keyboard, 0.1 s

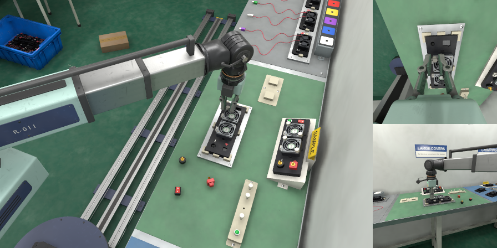R 130 737 640, 2 100 2, 93 -1 -37, 17. Base. Camera 796, 0 79 61, 100 0 0

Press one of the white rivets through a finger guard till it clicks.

> r7 s1
